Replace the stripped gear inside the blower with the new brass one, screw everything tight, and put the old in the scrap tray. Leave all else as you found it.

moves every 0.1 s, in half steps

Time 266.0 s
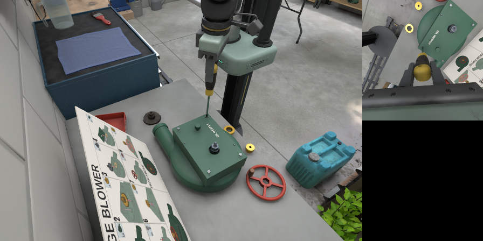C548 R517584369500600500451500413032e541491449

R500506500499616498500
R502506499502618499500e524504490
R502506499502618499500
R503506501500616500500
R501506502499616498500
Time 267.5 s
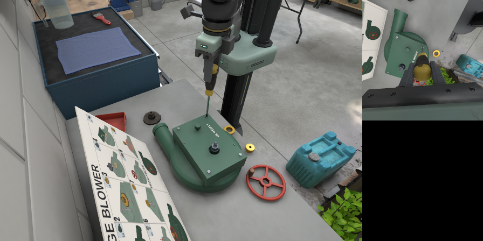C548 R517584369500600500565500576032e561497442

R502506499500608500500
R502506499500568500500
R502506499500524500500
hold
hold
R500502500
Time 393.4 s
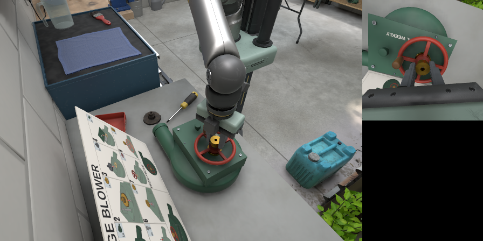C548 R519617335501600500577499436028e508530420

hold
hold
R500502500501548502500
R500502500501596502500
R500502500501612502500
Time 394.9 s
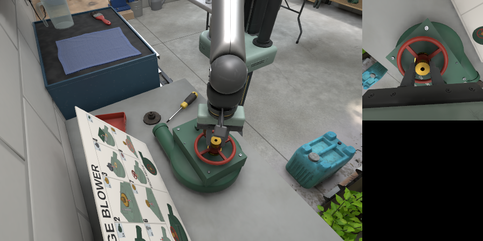C548 R519617336500600500402500521028e527522418

R499502498500612500500
R499502498500614500500
R499502498500614500500
R499502498500612500500
R499502498500612500500
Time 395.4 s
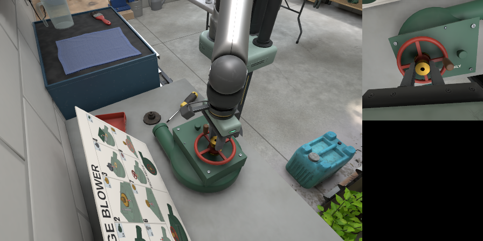C548 R520617335500600500474500596028e535522417

R499502498500612500500
R499502498501612502500
R500502500501612502500
R500502500500612500500
R498502501500612500500
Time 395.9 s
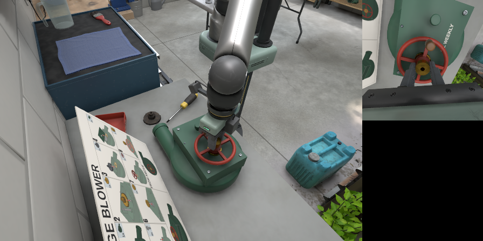C548 R520617335500600500573500568028e543523415

R500502500500606500500
R500502500500564500500
R500502500500520500500
hold
hold
R500502500500500500510
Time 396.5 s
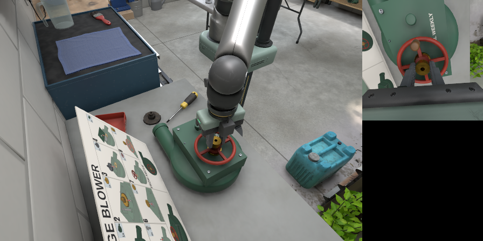C548 R520617335500600500594500535028e547524414

hold
hold
hold
R500500500500474500500
R500500500500428500500
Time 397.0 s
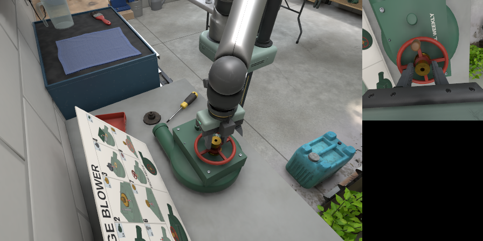C548 R520618335500600500591500542038e546524414

R498500501500396500500
R498500501500388500500
R500500500500388500500
R500500500500388500500
R499500498500388500500
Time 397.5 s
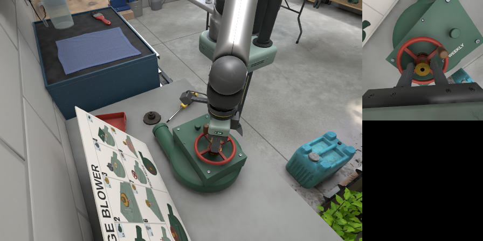C548 R519618336500600500509500600038e538522416

R500500500500388500500
R500500500500388500500
R500498500500388500500
R500500500500388500500
R500500500500388500500
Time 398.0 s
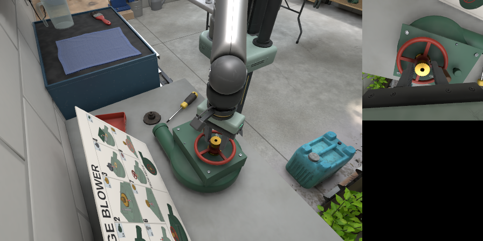C548 R519618335500600499416500554038e530522418

R500500500500388500500
R500500500500388500500
R500502500500388500500
R500502500500388500500
R500500500500388500500
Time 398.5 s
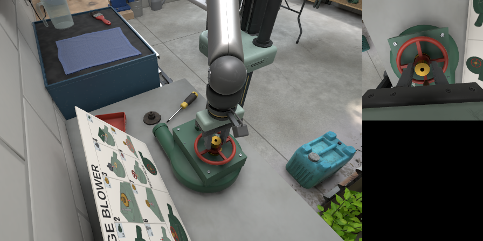C548 R519618335500600500413500450038e521523419

R500500500500388500500
R500500500500388500500
R500500500500386500500
R500500500500386500500
R500500500500388500500
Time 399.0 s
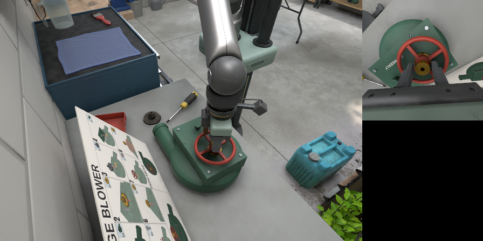C548 R519618335500600500505500400038e514527420

R500500500500388500500
R500500500500388500500
R500500500499414498462
R500502500499460498500
R500500500
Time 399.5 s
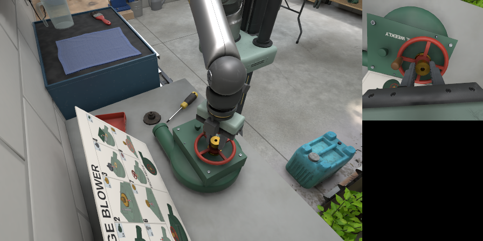C548 R519618335501600500577500436028e508530420

hold
R500500500500526500500
R500500500500572500500
R500500500500604500500
R500500500501612502500
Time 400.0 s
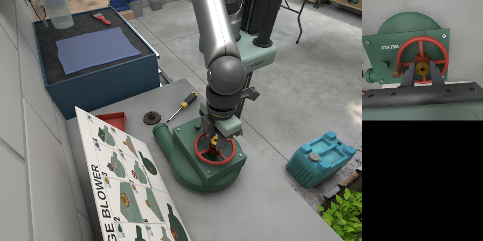C548 R519618335501600500539500408028e511528420

R500500500501612502500
R500500500500614500500
R500500500500614500500
R500500500500612500500
R500500500500612500500
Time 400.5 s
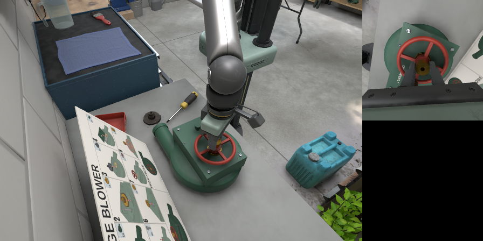C548 R519618336500600499436500423028e519524419

R500500500502612499500
R499500498500612500500
R499500498500612500500
R499500498500612500500
R499500498500612500500
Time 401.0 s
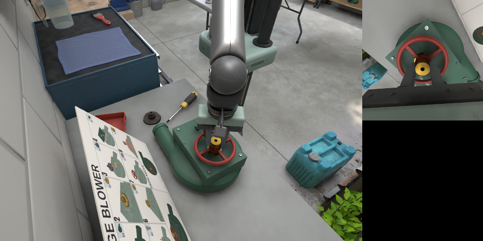C548 R520618336500600500402500521028e528522418

R499500498500614500500
R499500498500614500500
R499500498500612500500
R499500498500612500500
R497500499500612500500
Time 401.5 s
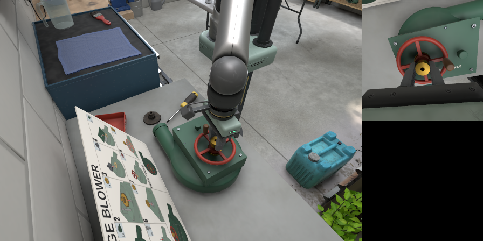C548 R520618336500600500474500596028e536522416

R497500499500612500500
R497500499500612500500
R497500499500614500500
R498500501500614500500
R498500501500612500500
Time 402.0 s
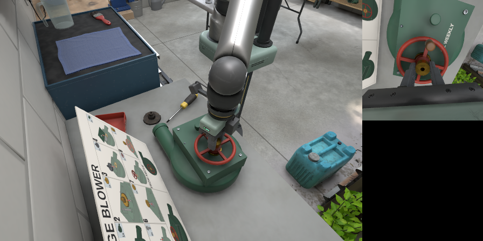C548 R520618335500600500574500568028e544523415

R498500501500586500500
R498500501500540500500
hold
hold
R498500501500500500510
hold
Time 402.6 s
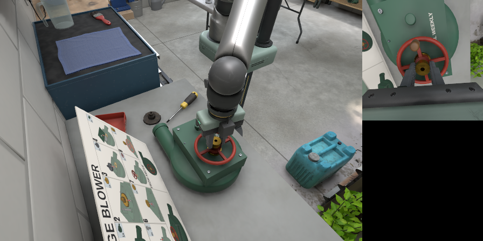C548 R520618335500600500594500534028e547524414

hold
hold
hold
hold
R502500499502490499500
R502500499500450500500
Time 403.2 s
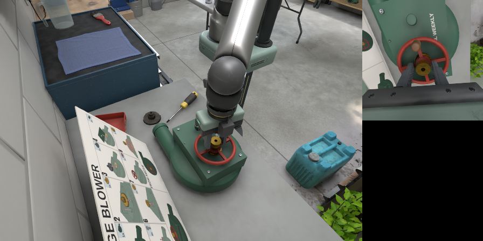C548 R519618335500600500593500537038e547524414

R500500500500408500500
R498498501500392500500
R500500500500388500500
R502500499500386500500
R500500500500388500500
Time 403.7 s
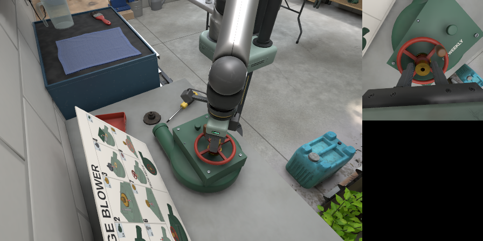C548 R519618335500600500519500598038e539522416

R500500500500388500500
R500500500500388500500
R500500500500388500500
R500500500500388500500
R500500500500388500500
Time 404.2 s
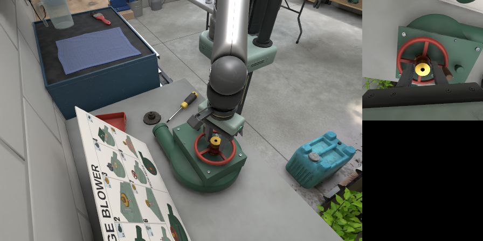C548 R519618335500600500422500563038e531522417

R500500500500388500500
R500500500500388500500
R501500502500388500500
R500500500500388500500
R500502500500388500500
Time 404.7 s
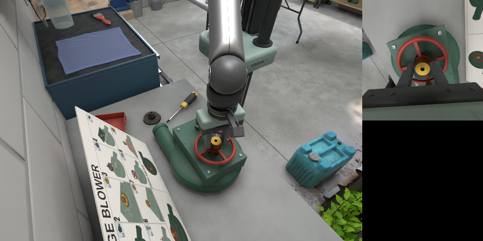C548 R519618335500600499408500460038e523523419

R500502500500386500500
R500500500500388500500
R500500500500388500500
R500500500500388500500
R500500500500388500500
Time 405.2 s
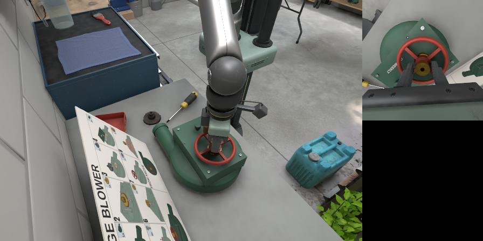C548 R519618335501600500493500400038e514526420

R500500500500388500500
R500500500500388500500
R500500500500396500462
R500500500500436500500
R500500500500478500500
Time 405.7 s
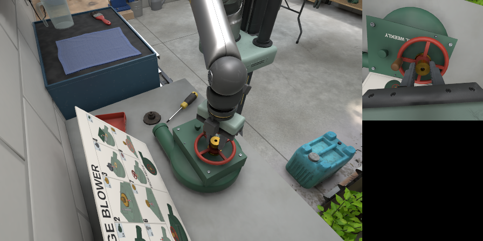C548 R519618335500600501576500435028e509530420

hold
R500500500500510500500
R500500500500550500500
R500500500500592500500
R500500500500610500500
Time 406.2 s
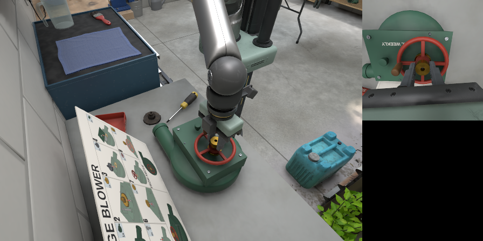C548 R519618335500600500548500412028e511528420

R500500500500612500500
R500500500500612500500
R500500500500612500500
R500500500500612500500
R500500500501612502500
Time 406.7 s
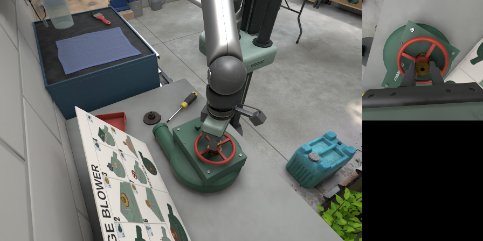C548 R519618335501600500445500417028e518524419

R500500500501612502500
R500500500500612500500
R500500500500612500500
R499500498500614500500
R500500500500614500500
